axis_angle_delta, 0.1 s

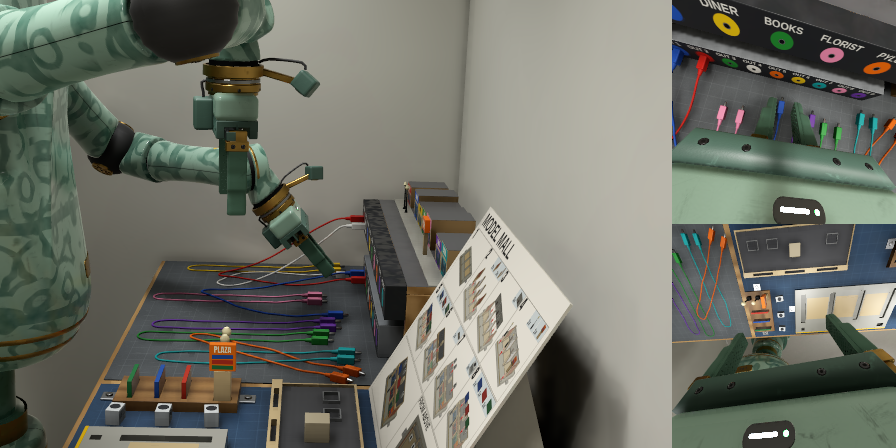R 325 -177 299, 0 0 -100, 0 -100 0, 110. L 518 244 90, 64 -8 -77, -14 -99 -1, 22. Base. Camera 222 -1349 539, 19 96 -23, 98 -18 3

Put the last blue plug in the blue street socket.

right position: 0.0 0.0 0.0
left position: 0.2 0.0 -2.3; rotation: -0.43 -0.42 -0.80 0.1
base: 0.0 0.0 0.0
